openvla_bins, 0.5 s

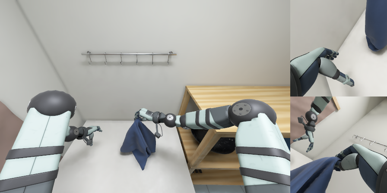R -51 131 578, -63 43 65, -66 -73 -16, 0, tips 12 31 105, 18 44 106, 3 44 107, -10 39 103. L -319 265 631, 1 82 58, -20 57 -80, 81, tips 13 10 103, 18 -89 104, 3 -89 105, -11 -90 102. Base. Head 0 35. Camera 807, 0 -81 -58

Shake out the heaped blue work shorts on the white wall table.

115 213 134 117 143 112 0 128 128 128 128 128 128 128 128 128 128 128 128 128 128 128 128 127 130 255 128 128 128 128 128 128 128 128 128 128 128 128 128 128 128 128 128
